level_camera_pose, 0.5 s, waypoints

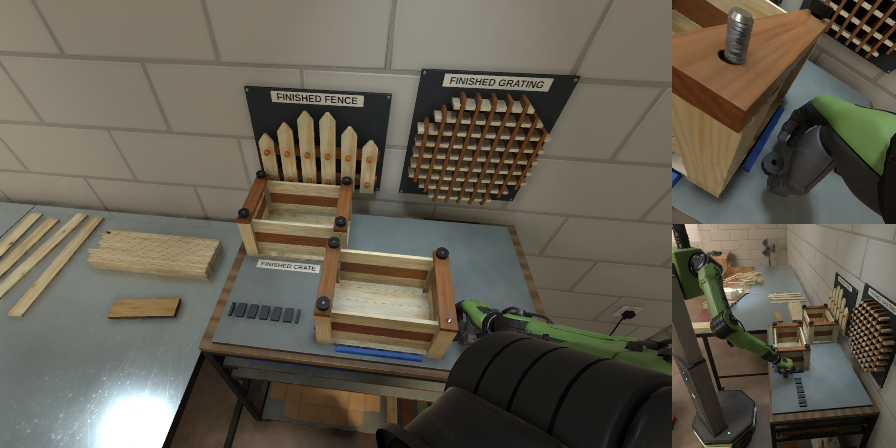R 316 786 364, -13 99 -2, 5 3 100, 48, tips 14 16 124, 24 78 125, 6 79 125, -10 41 66. Base. Head -35 47. Camera 1685, 0 73 68, 100 0 0
R579696341487599498505503600048t500500500i500500500m500500500r500500500 B500500500 E500500

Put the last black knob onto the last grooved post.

R579703341487599501506500600047
